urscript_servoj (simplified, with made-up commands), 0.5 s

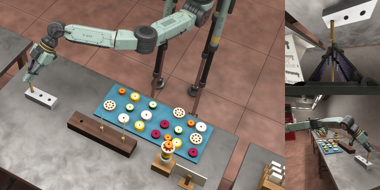R joints 26 100 94 60 118 65 119, 734 -642 139, 59 -40 -70, 55 83 0, 2. Torso joints 619. Base. Camera 1695 -49 1457, -60 -6 -80, -20 98 8
servoj([0.4588, 1.7378, 1.6352, 1.0450, 2.0617, 1.1420, 2.0845])
rq_move(251)
set_torso([0.619])
set_base([0.000, 0.000, 0.0000])

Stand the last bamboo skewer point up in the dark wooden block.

servoj([0.4409, 1.7536, 1.6265, 1.0610, 2.0481, 1.1515, 2.0931])
rq_move(255)
